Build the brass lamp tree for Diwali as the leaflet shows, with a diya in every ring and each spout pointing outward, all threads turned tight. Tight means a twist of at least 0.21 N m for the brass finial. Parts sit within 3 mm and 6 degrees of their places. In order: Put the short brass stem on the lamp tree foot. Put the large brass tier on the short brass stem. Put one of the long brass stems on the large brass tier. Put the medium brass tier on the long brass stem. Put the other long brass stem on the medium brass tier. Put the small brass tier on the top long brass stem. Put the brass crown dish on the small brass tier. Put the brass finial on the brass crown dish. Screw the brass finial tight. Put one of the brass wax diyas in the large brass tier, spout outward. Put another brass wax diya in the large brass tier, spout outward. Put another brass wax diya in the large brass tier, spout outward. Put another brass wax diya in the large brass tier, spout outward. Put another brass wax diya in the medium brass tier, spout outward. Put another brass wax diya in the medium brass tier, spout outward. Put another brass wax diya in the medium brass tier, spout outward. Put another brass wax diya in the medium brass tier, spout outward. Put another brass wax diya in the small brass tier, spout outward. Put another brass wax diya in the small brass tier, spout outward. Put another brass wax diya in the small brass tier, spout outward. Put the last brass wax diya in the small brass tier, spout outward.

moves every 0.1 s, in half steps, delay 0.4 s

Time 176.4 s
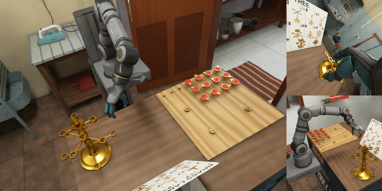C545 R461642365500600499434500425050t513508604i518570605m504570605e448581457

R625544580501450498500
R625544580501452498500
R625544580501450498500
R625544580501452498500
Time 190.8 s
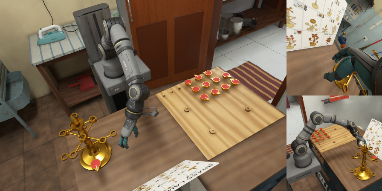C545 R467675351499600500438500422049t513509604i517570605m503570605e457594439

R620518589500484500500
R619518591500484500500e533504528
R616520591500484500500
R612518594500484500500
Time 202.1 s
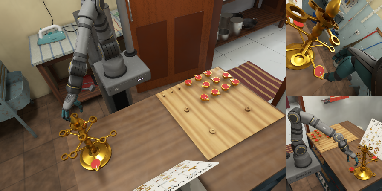C545 R402660381498600500436499423049t513508604i518570605m503570605e433576470

R619442425500462500500
R626462420500458500500
R631476420500458500500
R634488422498456499500
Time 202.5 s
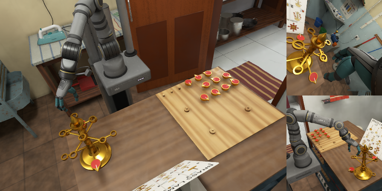C545 R407639376499600501443500418049t513508604i518570605m503570605e431576475

R637496429498456499500
R641504438499452497500
R643510451499452497500
R643518471499448497500
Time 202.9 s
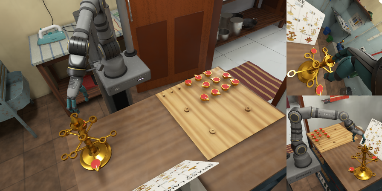C545 R426631365498600501461500408049t513508604i518570605m503570605e436577468

R641524491498448499500
R639530515498446499500
R634536535500448500500
R627544556501448498500
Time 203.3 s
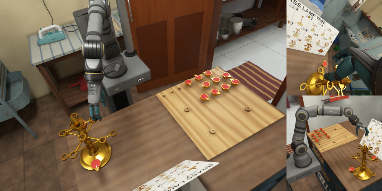C545 R447631355498600501485500401049t513508604i518570605m503570605e443579459

R620546573501448498500
R610550590501450498500
R601552601501452498500
R594554609501456498500
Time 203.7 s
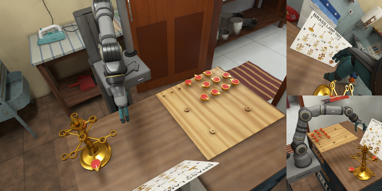C545 R469635355498600500513500401049t513508604i518570605m503570605e446581456

R591556612501456498500
R588556612500458500500
R587556614500458500500
R584556615500458500500
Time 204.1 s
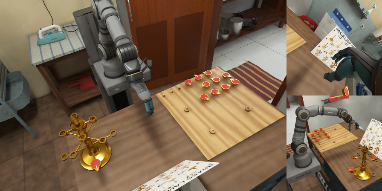C545 R485642365499600500536500407049t513508604i518570605m503570605e445579461

R586556616503456499500
R584556615503456499500
R587554614503456499500
R587554614501458498500
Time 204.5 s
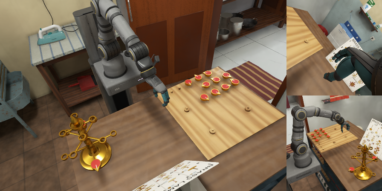C545 R501652384499600499559500419049t513508604i518570605m503570605e444578466

R587556614501458498500
R587556614501458498500
R586556616500458500500
R586554616500458500500
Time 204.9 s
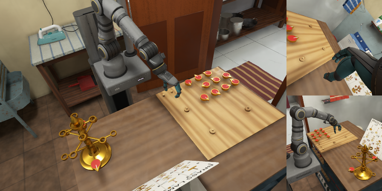C545 R514660402499600499576500435049t513508604i518570605m503570605e445577468

R586554616500458500500
R587554614503456499500
R587554614503456499500
R587556614503456499500
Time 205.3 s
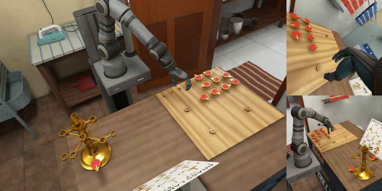C545 R528669420500600499588500453049t513508604i518570605m503570605e450579466

R586556616501458498500
R583556612501458498500
R579556607501460498500
R565556588501468498500
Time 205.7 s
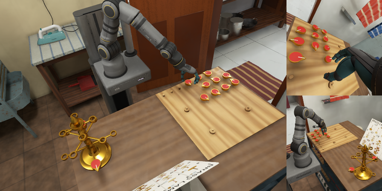C545 R540677435499600499596501472049t513508604i518570605m503570605e458582463

R549554567501476498500
R528540539501486498500
hold
R504508505
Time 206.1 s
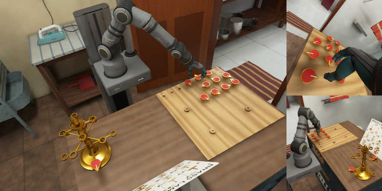C545 R553685453499600500600501494049t513508604i518570605m503570605e470589461

hold
hold
hold
R495512513
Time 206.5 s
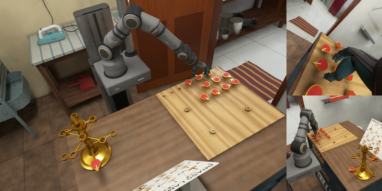C545 R561693463499600500600501507049t513508604i518570605m503570605e477594460

R492526526t500504500i500497500m500497500
R492540530t500506500i500495500m500495500
R495542525t500506500i500495500m500495500
R497532514t500505500i500495500m500495500
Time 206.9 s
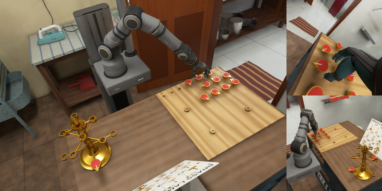C545 R562694464500600500600500508049t513508604i518570605m503570605e477595460

R497518505t500504500i500495500m500495500
Rt500499500i500499500m500499500
Rt500505499i500497499m500499499
Rt500511499i500495499m500498499
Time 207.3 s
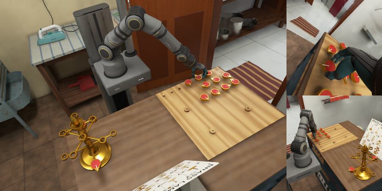C545 R561699468500600500600500508040t513513604i518566605m503566605e479596462

Rt501515498i500492499m500496499
Rt501513498
Rt501514498i499491499m501494499
hold
Ri499491498
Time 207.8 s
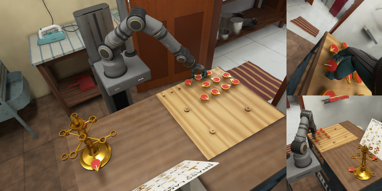C545 R561701468500600500600500508036t513515604i518563605m503564605e481598462

hold
R498498499
R498494499
R498486499
R499476495
R491460476500506500500
R484446452500514500500
R470436419500524500500
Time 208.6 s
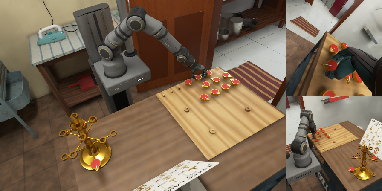C545 R561701469500600500600500508036t513515605i518563605m503563605e481597462

R462430393500530500500
R454430375500536500500
R449430367500538500500
R440434367500542500500e446466510
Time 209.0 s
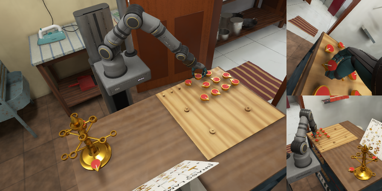C545 R560695465500600500600500504036t513515605i518562605m503563605e478595462

R432440369500544500500
R421448372500546500500
R413454374500548500500
R404464378499548502500
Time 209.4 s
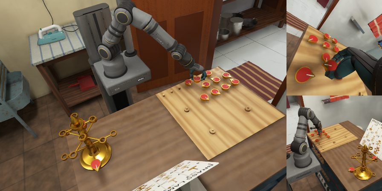C545 R553685446500600500599500486036t513515605i518562605m503563605e469588461

R397470382499550502500
R390476386499550502500
R385480391500552500500
R380484392500552500500
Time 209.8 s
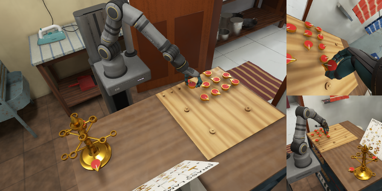C545 R541677427501600500593500462036t513515605i518562605m503563605e461583463

R378488396500552500500
R376492399499552502500
R375492401499552502500
R373494404499552502500
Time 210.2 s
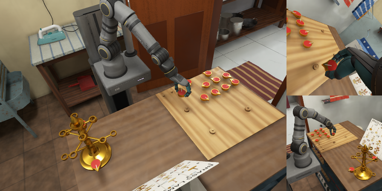C545 R525673410500600500579500439036t513515605i518562605m503563605e455581465

R370496405500552500500
R368496409500552500500
R364498411500552500500
R363498417499550502500
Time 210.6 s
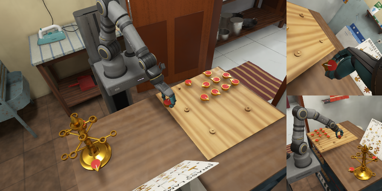C545 R508672396500600500562500422036t513515605i518562605m503563605e451579466

R359502424499550502500
R355504436499548502500
R351506447500546500500
R348510459500542500500
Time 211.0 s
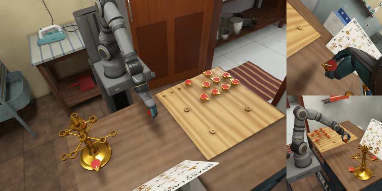C545 R485671381500600500535500406036t513515605i518562605m503563605e449579464

R350514472500540500500
R372524482502532501500
R403530488499524502500
R439526493499516502500t502515497m500495499
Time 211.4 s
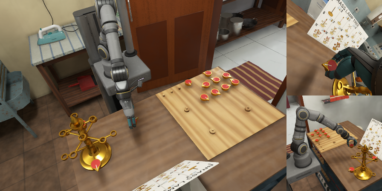C545 R463672371500600500510500401036t513515605i518562605m503563605e448580461

R470516497499508502500
hold
hold
hold
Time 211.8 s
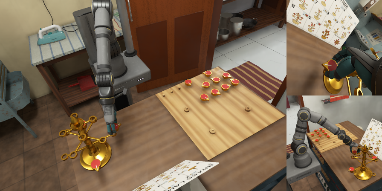C545 R444675368500600500493500400036t513515605i518562605m503563605e445581457

hold
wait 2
R500500500
hold
hold
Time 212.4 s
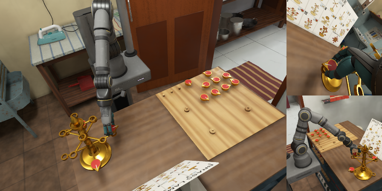C545 R442676368500600500491500400036t514515605i518563605m503563605e445581456

R503508499500498500500
R503516499
R501524498
R500524500502498501500t500514497
R500520500
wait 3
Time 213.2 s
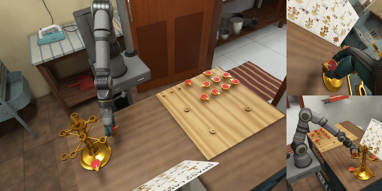C545 R442678368500600500492500400036t514515605i518563605m503563605e445582455

hold
R500500500t500507499i500496500m500497500
R500498500t501500500i500499500m500499500
Rt500499500i500501500m500501500
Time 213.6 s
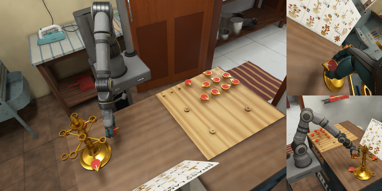C545 R442681368499600501492501400035t513515604i518563605m503563605e445582453

Rt500498500i500501500m500502500
Rt500498500i500502500m500502500
R501496498t500497500i500503500m500503500
R514480496500496500500t500495500i500505500m500505500
R529464494498488499500t500496500
R561454491498476499500t500498500m501502500
R588454488500466500500
R612458490500458500500
R623462494500452500500
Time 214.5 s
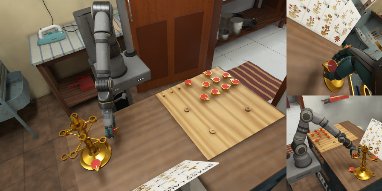C545 R442680368499600501493501400045t513511605i518567605m503568606e445582453

R625470511500450500500
R621480530501448498500
R615490549501448498500
R608498564501448498500
